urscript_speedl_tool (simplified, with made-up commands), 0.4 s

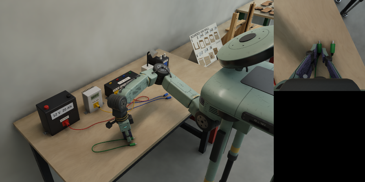R -52 925 867, 17 98 5, 25 0 -97, 13. Base. Camera 1767, 0 59 81, 100 1 0

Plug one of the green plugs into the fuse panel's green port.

speedl(in_tool([0.010, -0.009, -0.026, 0.01, 0.01, 0.05]), a=5)
rq_move(255)
set_base([0.000, 0.000, 0.000])
